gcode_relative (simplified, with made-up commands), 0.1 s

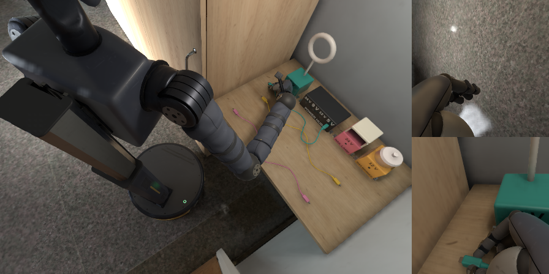R 545 -399 853, 37 59 -72, 85 -53 0, 2, tips 16 34 124, 16 58 125, 7 44 64, -10 41 57, -22 41 51. L 118 276 640, -63 11 -77, -56 -76 35, 96, tips 15 12 123, 21 -106 124, 4 -106 125, -13 -107 122, -28 -104 102. Base. Camera -152 -387 1648, 36 18 -92, 44 -90 0

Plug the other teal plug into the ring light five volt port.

T1 G91 G1 X-0.5 Y0.2 Z4.9 A-0.1 B0.2 C-0.8 S0.4
